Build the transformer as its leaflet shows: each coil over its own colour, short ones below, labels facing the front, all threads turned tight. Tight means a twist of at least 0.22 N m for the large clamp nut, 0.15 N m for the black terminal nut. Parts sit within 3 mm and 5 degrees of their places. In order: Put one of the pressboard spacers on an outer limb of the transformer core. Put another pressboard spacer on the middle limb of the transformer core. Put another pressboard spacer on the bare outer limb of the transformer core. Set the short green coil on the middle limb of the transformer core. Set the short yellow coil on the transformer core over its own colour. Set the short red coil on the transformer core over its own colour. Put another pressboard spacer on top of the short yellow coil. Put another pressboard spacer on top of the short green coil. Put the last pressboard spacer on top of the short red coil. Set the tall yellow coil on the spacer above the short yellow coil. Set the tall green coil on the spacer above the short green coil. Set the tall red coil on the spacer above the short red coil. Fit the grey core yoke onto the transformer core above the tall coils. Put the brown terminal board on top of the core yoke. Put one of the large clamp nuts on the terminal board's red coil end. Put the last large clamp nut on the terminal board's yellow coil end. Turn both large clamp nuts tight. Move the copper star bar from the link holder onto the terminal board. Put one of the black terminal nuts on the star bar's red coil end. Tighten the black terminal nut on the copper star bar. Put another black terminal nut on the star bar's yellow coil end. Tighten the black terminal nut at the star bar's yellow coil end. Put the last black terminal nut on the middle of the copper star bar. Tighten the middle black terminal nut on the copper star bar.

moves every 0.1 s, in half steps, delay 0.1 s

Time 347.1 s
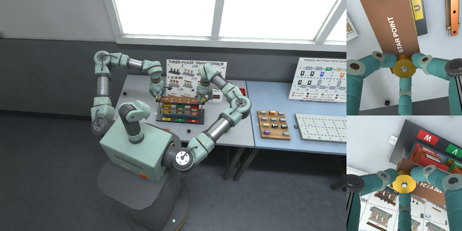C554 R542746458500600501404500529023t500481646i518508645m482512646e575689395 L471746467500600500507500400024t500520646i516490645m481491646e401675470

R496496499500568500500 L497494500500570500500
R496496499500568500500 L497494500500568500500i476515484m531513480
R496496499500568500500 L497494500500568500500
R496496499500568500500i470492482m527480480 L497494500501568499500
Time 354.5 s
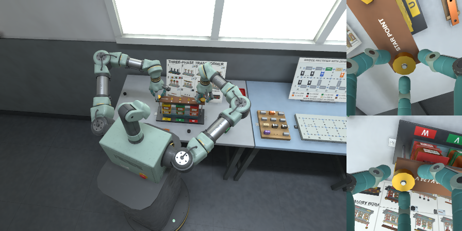C554 R542743458500600500409500542041t500471646i525514646m475514646e574689395 L470743467500600500494500400042t500529646i524485646m475486647e401673470

R514410453 L499452469i501501500m501500500
R526422426500498500500 L500472439t500496499i496503499m506503498
R538446401500496500500 L500494409t500501500i501500500m501500500
R547472380500494500500 L499528390500504500500t500495499i494503498m506503498
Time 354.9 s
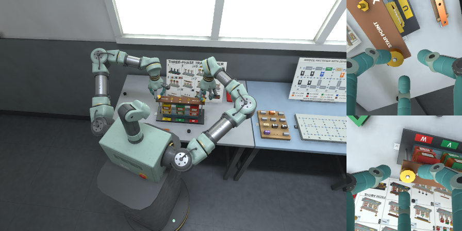C554 R545729449500600501409500542041t500471646i525514646m475514646e577680388 L470736460500600500494500400038t500528646i523486646m477487646e400668468

R551488370499494501500 L499556387500506500500t500501501i501500501m498499501
R553500368499492501500 L500582398500508500500
R551506370500490500500 L500598415500508500500t500502501
R548512370499490499500 L498612438500508500500
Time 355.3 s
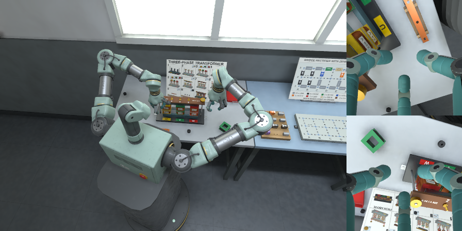C554 R555727425500600501407499538041t500471646i525514646m475514646e588680367 L471748441500600501490501400038t500528647i523487646m477487646e408671470

R547512371499490499500 L496614458499506499500e553572520
R546514373497492500500 L496596477499504499500
R543512378497494500500 L495572490
R535510398497496500500 L497540497
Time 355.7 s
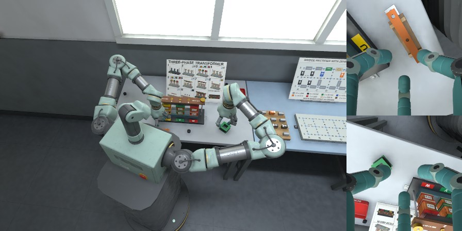C554 R565730401500600501405500532041t500471646i525514646m475514646e594685342 L471767433500600500487500401039t500528647i524487647m476486647e418684473

R526506426499496499500
R511504459
hold
R497498497
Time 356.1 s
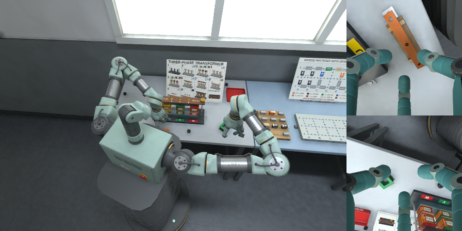C554 R570732388500600501405500530041t500471646i525514646m475514646e595691325 L471771433500600500487500401039t500528647i524487647m476486647e419687474

hold
hold
hold
hold
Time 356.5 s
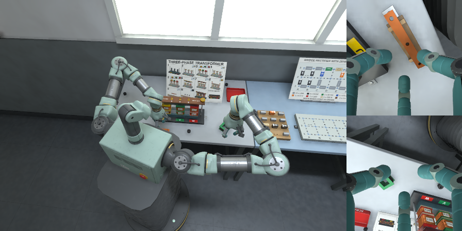C554 R570732388500600500405500530041t500471646i525514646m475514646e594691325 L471771433500600500487500401039t500528647i524487647m476486647e419687474

R497496500 L496498499
hold
hold
hold
L496524499
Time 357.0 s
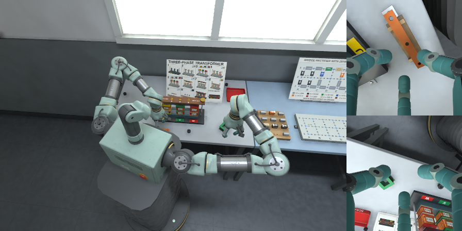C554 R570731389500600500405500530041t500471646i525514646m475514646e595691325 L470771433500600500487500401039t500528647i524487647m476486647e419687474

L496552499
L496576499500498500500
L499578499
L497564497500498500500
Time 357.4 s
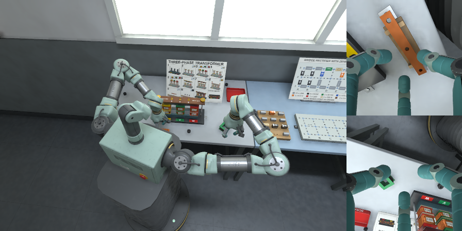C554 R570731388500600500405500530041t500471646i525514646m475514646e595691326 L470779433500600500487500401039t500528647i524487647m476486647e421694475

L497544497t500495500i496502500m504502500
L496522499t500487500i489506500m510506500
L497508500m510506500
Lt500498499i497502499m503502499
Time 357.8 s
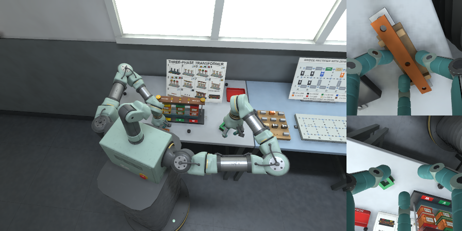C554 R570731389500600500405500530041t500471646i525514646m475514646e595691325 L470789433500600500488500401031t500523647i520488647m479488647e423701476

Lt500496497i496503497m504503497
Lt500494496i495504496m505504496
Lt500491497i493505497m507505497
Lt500490496i494505497
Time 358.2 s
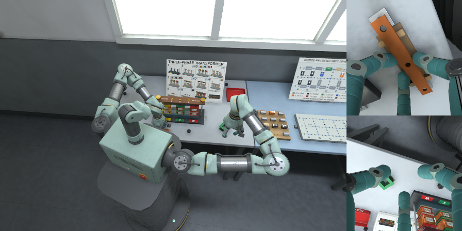C554 R570731389500600500405500530041t500471646i525514646m475514646e595691326 L470789433500600500488500401022t500521647i515490646m485490645e422701476

Lt500489496m505505498
Lt500488495i496505497
Lt500490496i496506497m504506497
Li496507497
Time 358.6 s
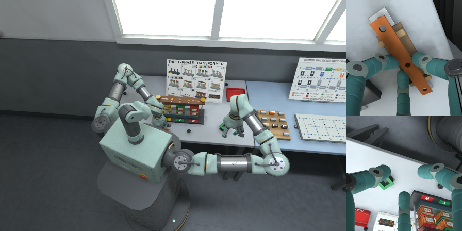C554 R570731389500600500405500530041t500471646i525514646m475514646e595691326 L470789433500600500488500401018t500520647i512490645m487491645e422701476

hold
hold
L497478497i497507498m503507498
L499452499
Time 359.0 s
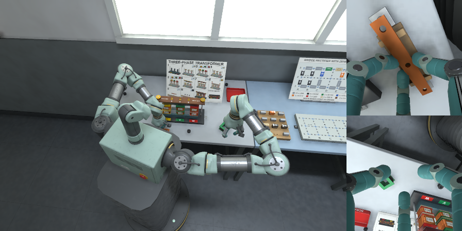C554 R570731389500600500405500530041t500471646i525514646m475514646e595691326 L470789433500600500488500401018t500520647i512491645m488491645e422701476

L503414500
L508388500
L521366504i498508497m502507497
L538360506
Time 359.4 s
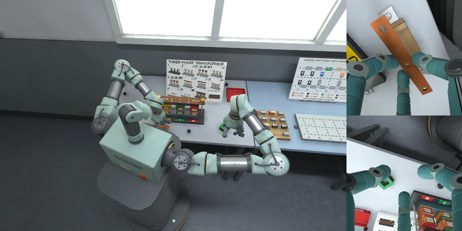C554 R570731389500600500405500530041t500471646i525514646m475514646e595691325 L471776434500600500488500401018t500520647i512491645m487491645e421691475

L568372512
L594394520i493505497m506505497
L614418533
L620432550
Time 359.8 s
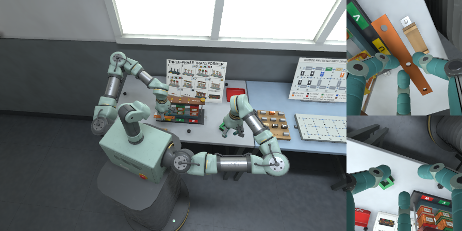C554 R569731388500600500405500530041t500471646i525514646m475514646e595691325 L482753436500600500488500401018t500521647i512492645m487492645e424675470

L604434576
L577430597i497506497
L544440608
L523460598
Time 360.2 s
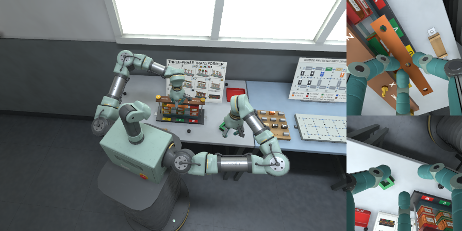C554 R570732389500600500405500530041t500471646i525514646m475514646e595691326 L503740449499600500488500401016t500521647i510491645m489491644e435670464

L509496572
L504522542
L501526517
Li498507497m503506497
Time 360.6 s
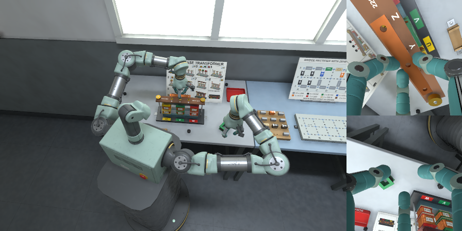C554 R569731389500600500405500530041t500471646i525514646m475514646e595691326 L506738463500600500488500401016t500521647i510491644m489491644e436670464

L497500500
L496498499i496505497m504505497
hold
hold
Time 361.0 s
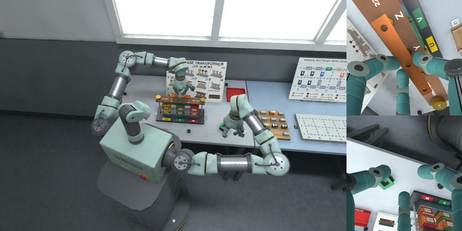C554 R570731388500600500405500530041t500471646i525514646m475514646e594691325 L506739464500600500488500401015t500521647i510492644m490491644e436671465

hold
L499498499497500500500
L499500499492500500500
L496504499489500500500
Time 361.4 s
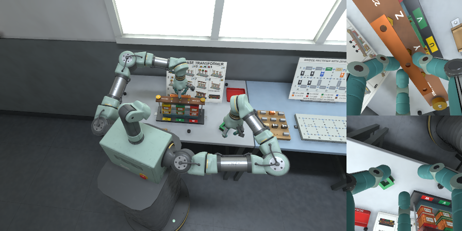C554 R570731389500600500405500530041t500471646i525514646m475514646e594691326 L506740464500600500488500401015t500520647i510491644m490491644e436671465

L496506502489500500500
L496508502489500500500
L496508499492500500500
L496508499494500500500
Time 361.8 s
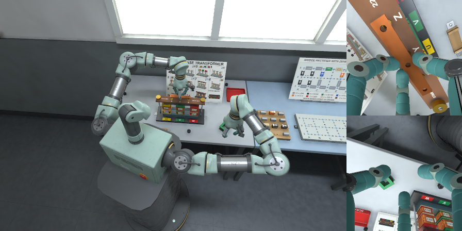C554 R570731389500600500405500530041t500471646i525514646m475514646e595691326 L506741464499600493488493401015t500520647i510491644m490491644e436674466

L497506497
L499506499
L497508497
L496508499
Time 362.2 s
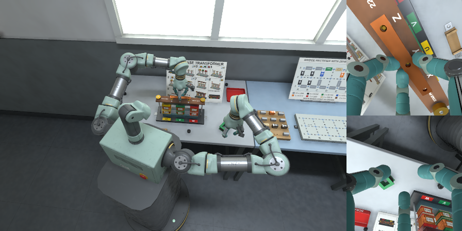C554 R570731389500600500405500530041t500471646i525514646m475514646e595691325 L506743464499599490488490401015t500520647i510491644m490491644e436676466

L496506499
hold
hold
hold
